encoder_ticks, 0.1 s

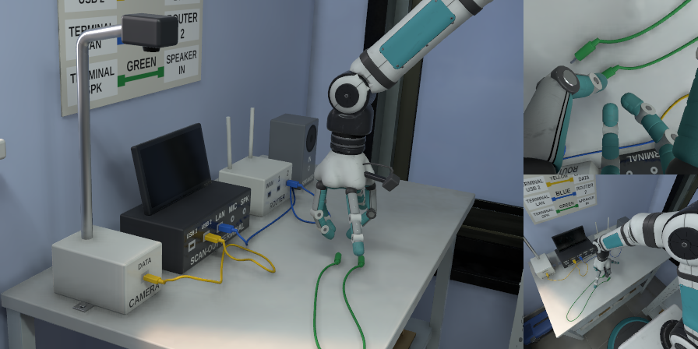R joints -8 25 112 0 43 -11, 545 67 915, 0 0 -100, 94 34 0, 23, tips 0 -20 147, 113 -37 129, 11 16 146, -12 15 146, -111 -36 131. Torso joints 669. Camera 128 1145 1376, 45 -84 -30, -87 -49 5
1959,2337,3323,2044,2532,1917,23,0,-20,147,113,-37,129,11,16,146,-12,15,146,-111,-36,131,669

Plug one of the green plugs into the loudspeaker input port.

1957,2374,3327,2043,2490,1915,23,0,-20,146,113,-37,129,12,16,146,-12,16,146,-114,-37,128,669
